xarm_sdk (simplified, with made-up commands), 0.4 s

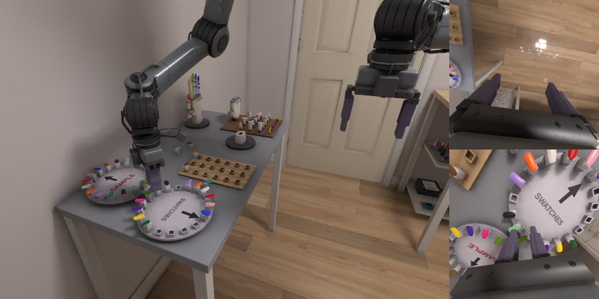R 335 -400 71, 1 -1 -100, 59 81 0, 26. L 202 100 265, 0 0 -100, 0 100 0, 94. Base. Camera 772 13 477, -81 -36 -47, -40 92 -2
right.set_servo_cartesian([335.0, -400.1, 71.3, -179.9, 0.4, 143.9])
right.set_gripper_position(237)
left.set_servo_cartesian([202.2, 100.1, 264.6, -180.0, 0.0, 180.0])
left.set_gripper_position(850)
base.move(0.0, 0.0, 0.0)

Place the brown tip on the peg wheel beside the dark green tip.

right.set_servo_cartesian([214.6, -405.1, 66.1, -180.1, 0.1, 170.3])
left.set_servo_cartesian([201.8, 100.3, 264.3, -180.0, 0.0, 180.0])
base.move(-0.1, -0.2, 0.0)
